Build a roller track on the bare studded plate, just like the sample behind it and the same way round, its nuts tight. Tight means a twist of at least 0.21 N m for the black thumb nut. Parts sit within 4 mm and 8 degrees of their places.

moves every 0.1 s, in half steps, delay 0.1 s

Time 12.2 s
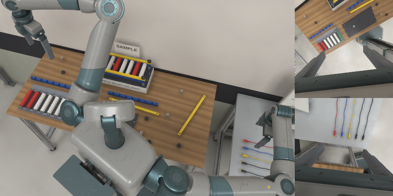C559 R647814379500600500471500404128e621749298 L378712442500600500578500437128e461652438

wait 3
L496500498
L495498497499500502500
L492498494e507514513
L490498493498498504500
L490498493497498505500
R496498500 L488498492497498505500e508522520
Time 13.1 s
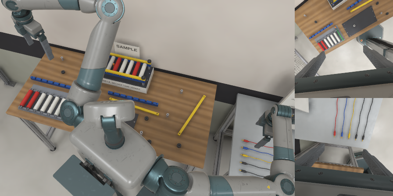C559 R647814379500600500471500404128e621749298 L377712441499600499578501437128e461653439

L488498489496498507500e507526522
L486498488495498506500e505528525
L486496488494498508500e507530526
L487494486494498508500e508534529
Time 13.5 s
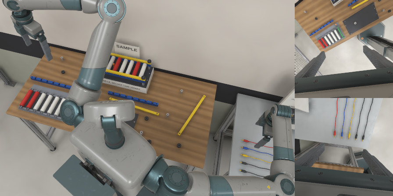C559 R647814379500600500471500404128e621749298 L376712439495600497579502438128e462657442

L485494485494498511500e509538531
R498498499 L484494483494496511500e508540533
L484492483494496512500e508542533
L485488481492496512500e505546534
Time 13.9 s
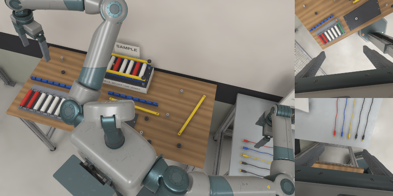C559 R647814379500600500471500404128e621749298 L374711437489599494579505439128e462662447

L485486481491498513500e507552535
L485484481490498515500e506556537
L485484481489498517500e505560539
L486482479490496520500e502562539
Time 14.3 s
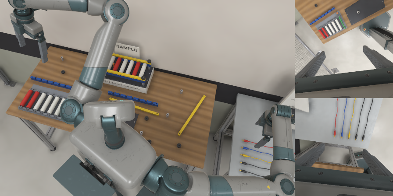C559 R647814379500600500471500404128e621749298 L372709434481598489580509440128e463669452

L489480478490496520500e504566540
L491476478487496520500e502570539
L493474478487498520500e500574538
L497472480486498522500e499578538
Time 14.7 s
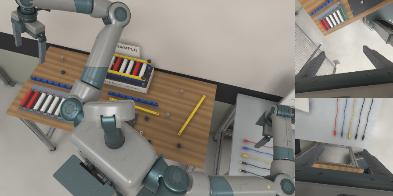C559 R647814379500600500471500404128e621749298 L370705431470594483580514441128e463679459

L498470481486498522500e496580538
L502468483485498524500e494584537
L505466482483498525500e491588536
L510464485482500527500e490594533
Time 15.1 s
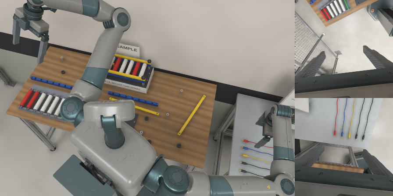C559 R647814379500600500471500404128e621749298 L370700428458587475578521441128e462692465

L515462488481500528500e484594530
L521462490481500528500e485598528
L524462492480500530500e483598525
L530462495477500531500e479606523
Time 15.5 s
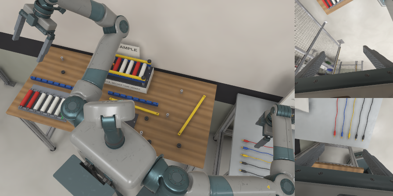C559 R647814379500600500471500404128e621749298 L373694426444576467574527438128e459707470

L535462498476500533500e472604519
L542464501476500533500e471606517
L546466506474502534500e467610512
L552470509473502535500e462610508
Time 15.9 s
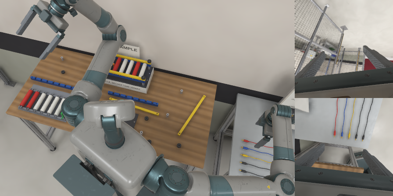C559 R647814379500600500471500404128e621749298 L379687426431559458568533434128e455723474

L557474511471502535500e457612505
L563478517470502536500e451608499
L569484520468502535500e451608495
L573490524467504537500e449606490
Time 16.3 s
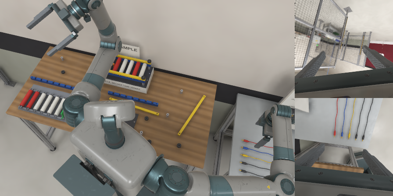C559 R647814379500600500471500404128e621749298 L389683428420535452559535427128e448742475

L577500526466504539500e447606484
L579508530464502540500e439604480
L581516531462502539500e431600476
L582524533459502540500e430596470
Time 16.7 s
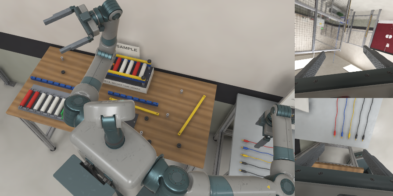C559 R647814379500600500471500404128e621749298 L403682432414505450549533419128e439760473

L579532534457502539500e427590467
L578540536453500539500e427588462
L573544538445498537500e423582458
L569546540437494535500e424580452
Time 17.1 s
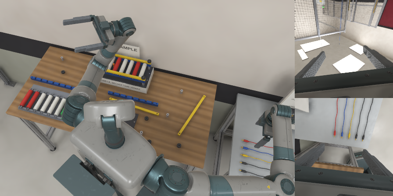C559 R647814379500600500471500404128e621749298 L417687438416472454541522411128e426776468

L563544544429490533500e425574450
L557544547421482531500e425568445
L554542553414474532500e426564444
L551540558411466533500e427558440
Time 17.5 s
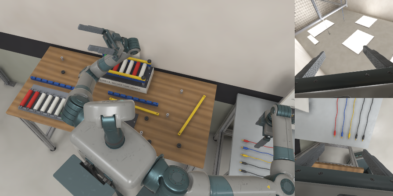C559 R647814379500600500471500404128e621749298 L429695446427439469543494410128e412789459

L549542561410458535500e430554439
L548542561414454536500e434546441
L548548561418450541500e435540442
L548552561423450546500e435534442
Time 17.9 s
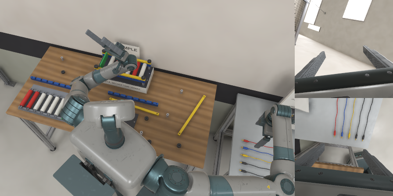C559 R647814379500600500471500404128e621749298 L439702456447415494567463435128e399798449

L551562558427448550500e435530439
L550570555431448555500e437526438
L553580550438448560500e435522439
L554588544444450565500e432516440
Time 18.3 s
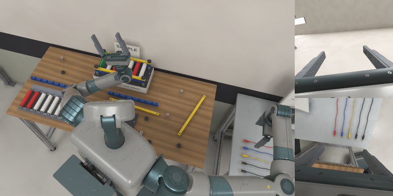C559 R647814379500600500471500404128e621749298 L448712466471407522591466477128e388804439

L557594538449452573500
L560598531459454580500
L569602522468458592500
L583598514486466605500e406454469
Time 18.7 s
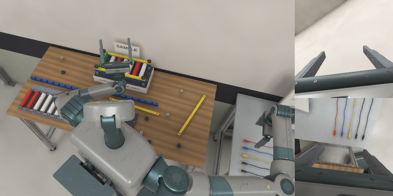C559 R647814379500600500471500404128e621749298 L458728473500411546599506511128e375806429

L593586503505480613500e401426492
L594566497520494609500e407404515
L590552492530508599500e418388537
L578544493533514589500e435380547
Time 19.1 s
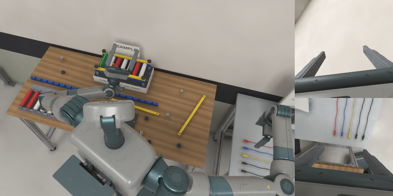C559 R647814379500600500471500404128e621749298 L473744475545426550574562525128e359795426

L567546496533518584500e445374550
L555548503532518582500e454372550
L541556508530516581500e462370548
L526564516529512580500e471370543
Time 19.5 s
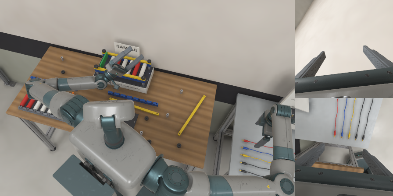C559 R647814379500600500471500404128e621749298 L486752474581451532538585536128e348775434

L512568524527508579500e477368540
L499570533527506579500e485366537
L484572539524504580500e492370532
L469572547520502580500
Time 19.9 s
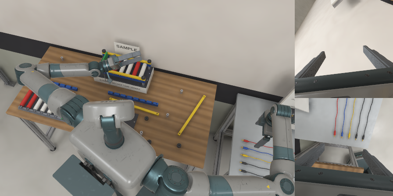C559 R647814379500600500471500404128e621749298 L489763478597489521499587550128e344752441

L455572553511496575500
L445568555500490570500
L437566548487482561500
L432562539474474550500
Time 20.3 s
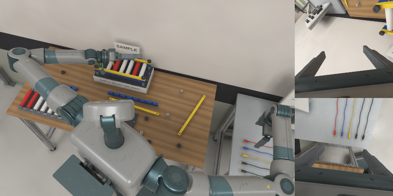C559 R647814379500600500471500404128e621749298 L483776487593530523462573556128e344731445

L431564525462466539500
L435566509453458530500
L444568496445454523500
Re500500504 L453568482443454518500e500562500
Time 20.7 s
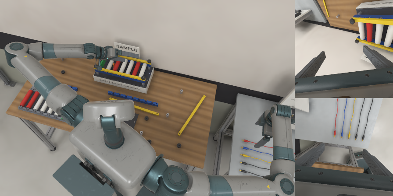C559 R647814379500600500471500404128e621749298 L473788493577558529436569533128e344725445

L465564471443454514500e504566505
L474560464447456511500e510558507
L481558459447454511500e517566511
L485554454449456512500e522566514
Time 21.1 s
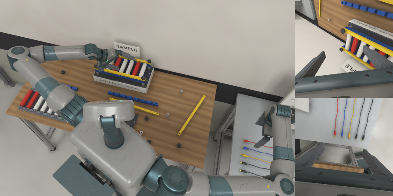C559 R647814379500600500471500404128e621749298 L466799491563573526426567493128e344733445

L487548455455460513500e524560515
L489542456459462515500e527554518
L491536457462464517500e529546522
L492530458465466516500
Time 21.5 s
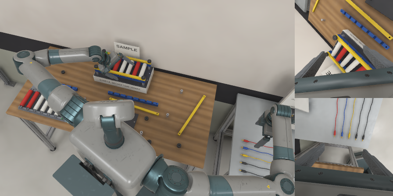C559 R647814379500600500471500404128e621749298 L464808483552584518428554457128e347742447

L492526458469468516500
L492522458471468517500e532536521
L491518461475470518500e534532522
L492514464477472518500e535526523
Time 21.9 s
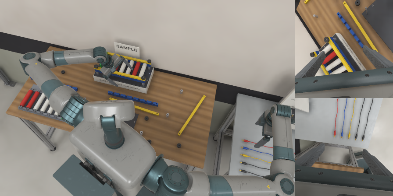C559 R647814379500600500471500404128e621749298 L463813476540591510434537434128e352748451

L492512467480474517500e536528521
L493508470484474519500e535526523
L492506471485476519500e537524524
L491504473488478519500e535518523
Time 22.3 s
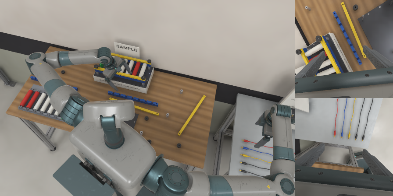C559 R647814379500600500471500404128e621749298 L461815471529595504444521420128e357752454

L490502477489478517500e535516520
L490498479492480516500e533514519
L491496482492482516500e531514518
L492496485494484515500e531510518
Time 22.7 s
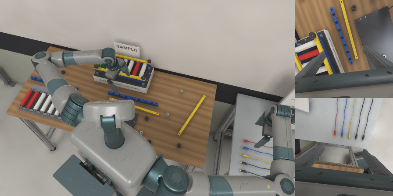C559 R647814379500600500471500404128e621749298 L460816467519598501453510412128e362754457

L491496486495484513500e530510516
L491494486497486514500e528508516
L493494487498486512500e526506516
L492494489499488511500
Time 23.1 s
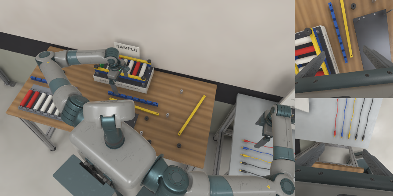C559 R647814379500600500471500404128e621749298 L459815465510599500461504408128e367755460

L492494494499490511500
L492494494500492509500
L494494495501492507500
L496494495501494507500
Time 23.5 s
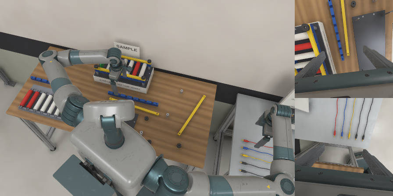C559 R647814379500600500471500404128e621749298 L457815464504600499467501405128e370756461

L496496495500494504500
L496496495500496504500
hold
hold
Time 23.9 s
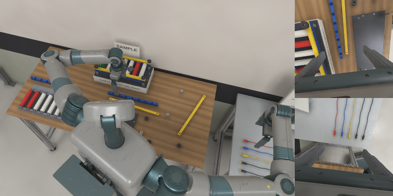C559 R647814379500600500471500404128e621749298 L457814463501600500471500404128e372756462

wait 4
L497496496
hold
hold
hold
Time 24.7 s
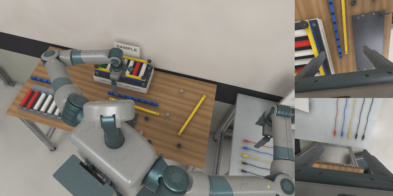C559 R647814379500600500471500404128e621749298 L457814463500600500471500404128e372756462

hold
B500503502
B499511507
B497523515
B495535523
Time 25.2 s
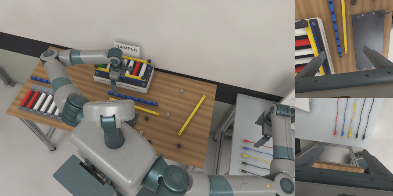C559 R646814381500600500472500404128e620749300 L455813463500600500472500404128e369756463

B494545530
B493554536
B492561541
B491566544
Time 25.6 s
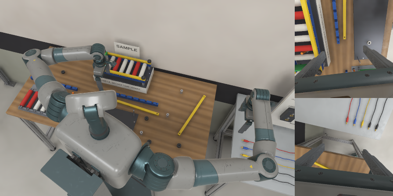C559 R625814405500600500480500402128e606749322 L428814472500600500480500402128e343756463

B490568546
B489569547
B489568546
B490565544
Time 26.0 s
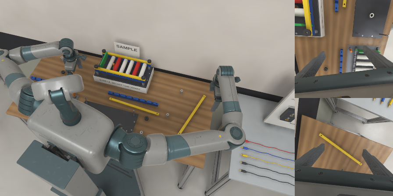C559 R589814440500600500493500400128e581749354 L385814480500600500492500400128e302756461

B492560541
B493553536
B495544529
B496533522
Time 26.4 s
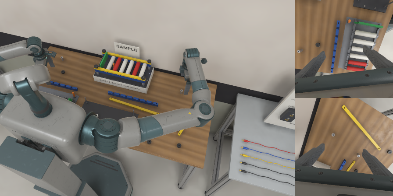C559 R551813466500600500504500400128e554749381 L344814483501600500504500400128e265756455

B497521515
B498510507
L506496497
hold
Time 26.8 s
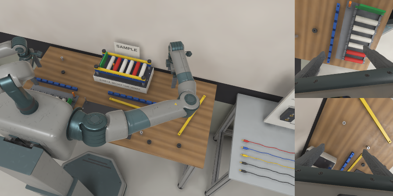C559 R536813476500600500509500400128e542749390 L328814482501600500509500400128e250756451

hold
hold
hold
hold
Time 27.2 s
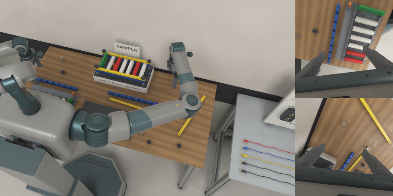C559 R537814475500600500509500400128e543749390 L329814483500600500509500400128e250756451

hold
hold
R498512479500500500489 L522508493500500500488
R495528457500500500468 L544520489500500500466
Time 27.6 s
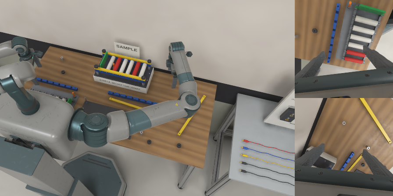C559 R536814475500600500509500400128e542749390 L329814482500600500509500400128e250756451

R492550428 L577538481
R491566408500498500479 L600548477500498500477
R489576395 L615554474
R490578389499498502479 L620558472500498500478
